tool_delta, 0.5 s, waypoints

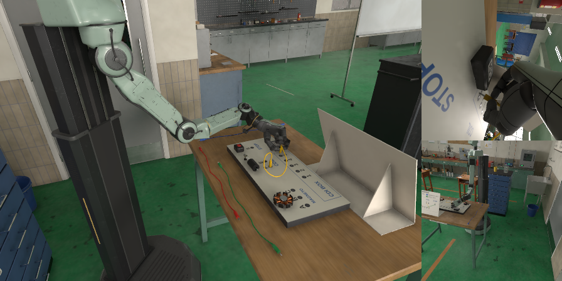R 295 638 1044, 16 53 -83, 98 0 19, 0, tips 24 49 129, 24 72 131, 8 54 75, -14 52 67. Base. Camera 700, -2 48 88, 100 5 0

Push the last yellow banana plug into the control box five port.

R501500500500500500500t501508495i502491496m500500500r500500499 B500500500
